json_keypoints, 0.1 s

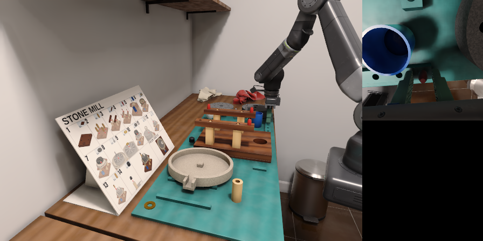R 448 -300 845, 0 0 -100, 25 -97 0, 30. Camera 206 862 1258, 52 -78 -35, -84 -55 -2
{"arm": {"points": [448.0, -299.5, 965.0, 441.3, -275.8, 844.9, 454.0, -323.9, 845.0]}}

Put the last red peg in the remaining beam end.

{"arm": {"points": [446.7, -298.8, 964.9, 444.9, -290.2, 844.8, 449.9, -309.5, 845.0]}}
